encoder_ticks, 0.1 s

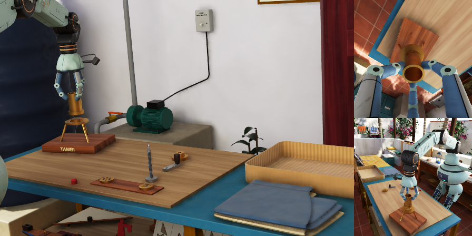R joints -21 60 44 -3 69 -167, 623 243 881, -1 -1 -100, -99 -16 1, 37, tips 0 -26 145, 24 14 146, -22 13 146. Torso joints 274. Base. Camera -817 -1232 1244, 79 57 -23, 57 -82 -8
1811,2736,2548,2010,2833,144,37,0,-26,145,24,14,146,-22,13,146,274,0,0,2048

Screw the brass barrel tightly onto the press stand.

1810,2740,2545,2010,2831,145,22,0,5,128,-15,-9,117,16,-7,117,274,0,0,2048
